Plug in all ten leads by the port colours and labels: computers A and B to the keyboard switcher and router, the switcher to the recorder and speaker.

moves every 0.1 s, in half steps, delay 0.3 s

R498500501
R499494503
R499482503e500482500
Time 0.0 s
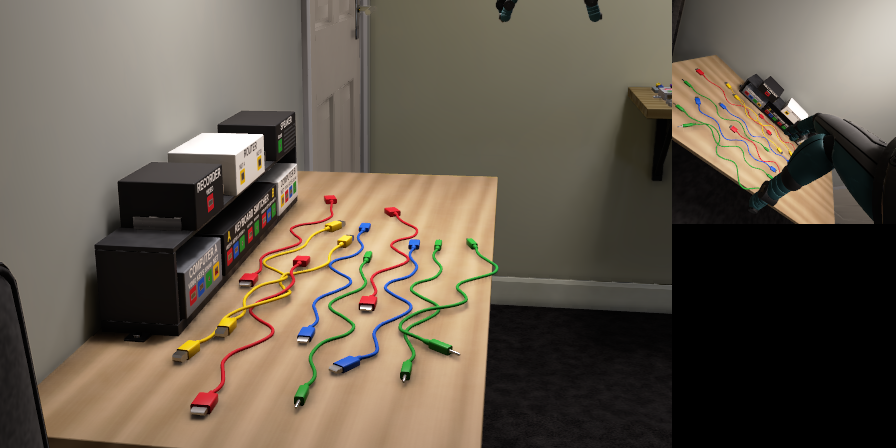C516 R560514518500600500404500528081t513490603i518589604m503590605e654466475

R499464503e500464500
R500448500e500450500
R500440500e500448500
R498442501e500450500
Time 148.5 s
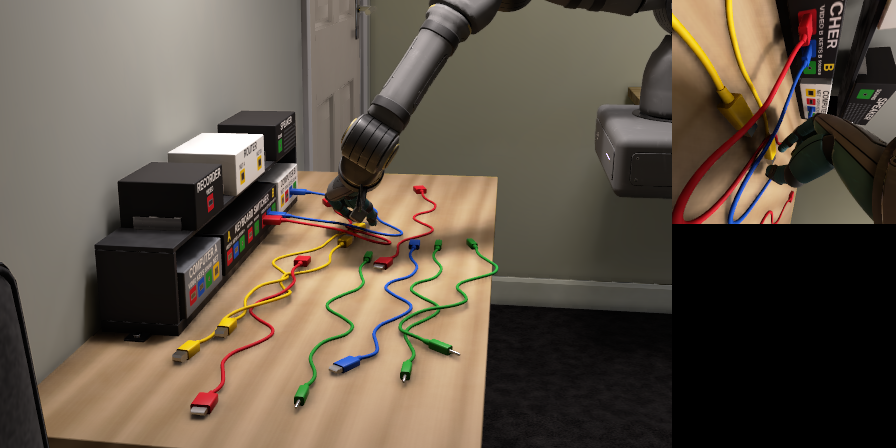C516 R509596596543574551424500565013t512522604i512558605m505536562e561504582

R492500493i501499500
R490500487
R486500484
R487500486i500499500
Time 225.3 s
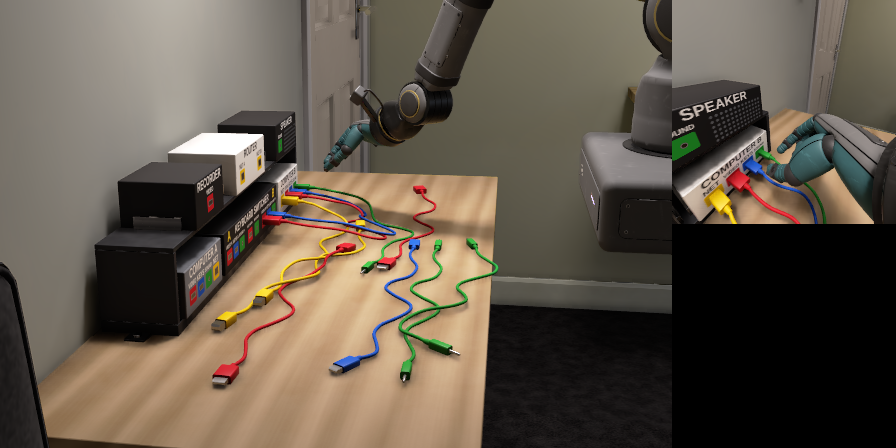C516 R497578619428569504497492600009t512524604i513555605m505536559e562484563

R516500442508454503500m500500502
R514500443503454503500
R514500443503454501500
R514500443500454500500
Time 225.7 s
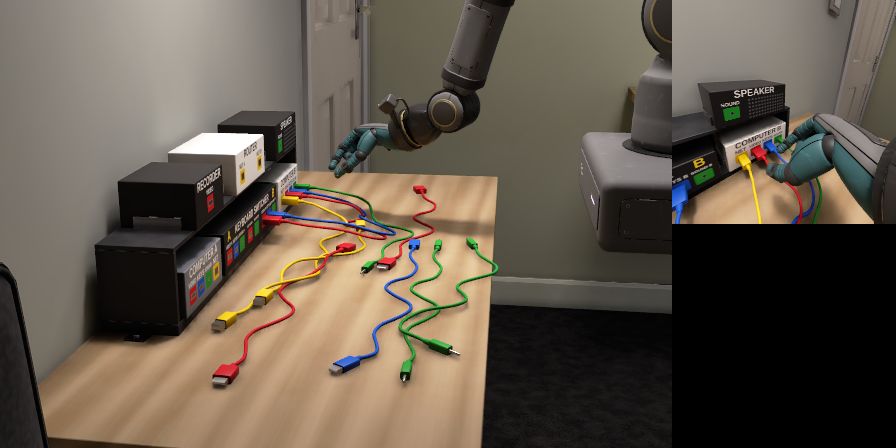C516 R500578608429569488469484594009t512524604i513555605m505536561e567482566

R514500443500454500500
R513502441498454501500
R513502441497454499500
R513502441497454497500e497500499
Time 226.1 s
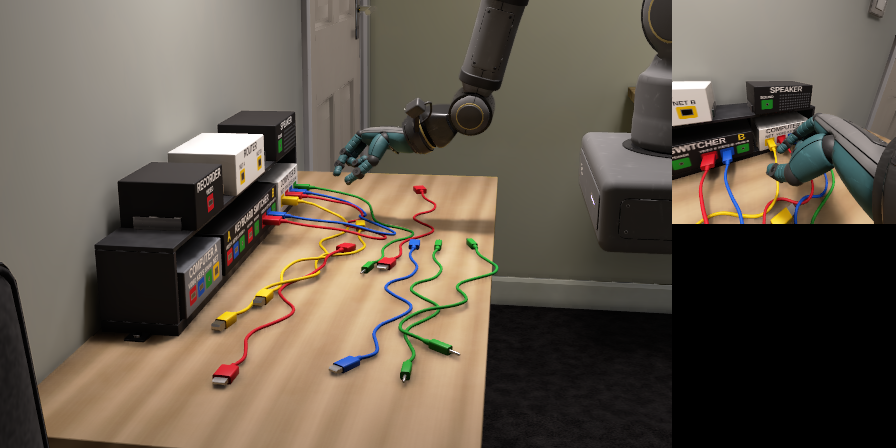C516 R503578597434569469444482581009t512524604i513555605m505536562e571481569

R513500441498454495500
R511500442495454494500
R509500443494454492500
R509500443492456488500
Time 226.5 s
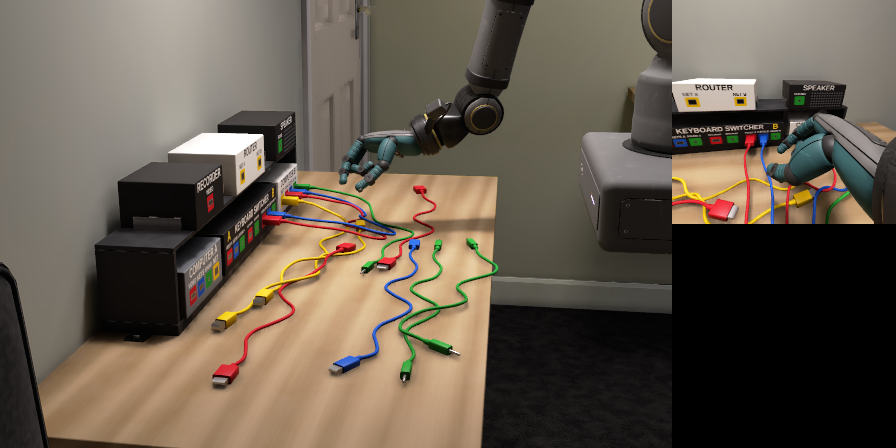C516 R506579587444569453426483565009t512524604i513555605m505536562e573481570

R509500443494456487500
R509504443495458485500
R507510448496460486500
R506514455497466488500
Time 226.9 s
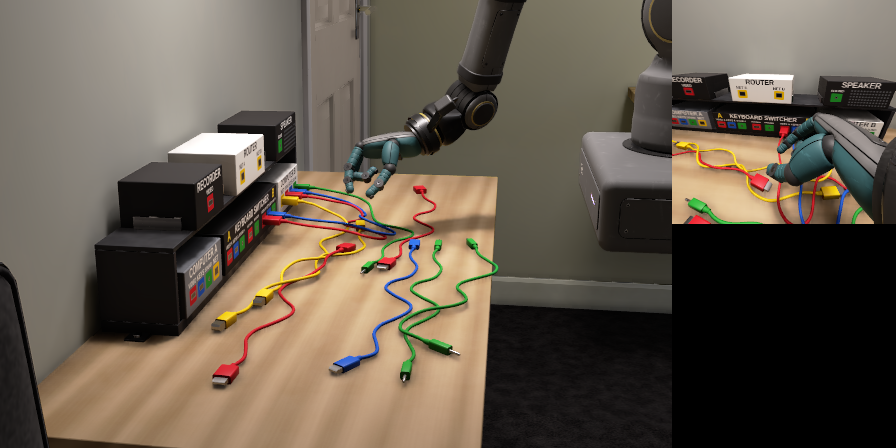C516 R508579576463569438410489541009t512524604i513555605m505536562e571481569

R505516472499478492500
R502516486500488496500
hold
hold
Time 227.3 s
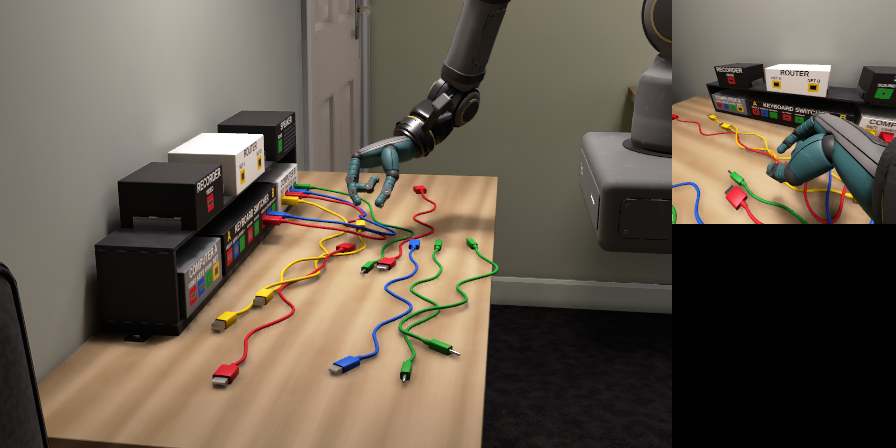C516 R511580566486569429402498518009t512524604i513555605m505536562e567482566

R500500500
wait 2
R499502494503504501500
R498504486508506499500
R496510471516512497500
R495514460523516496500
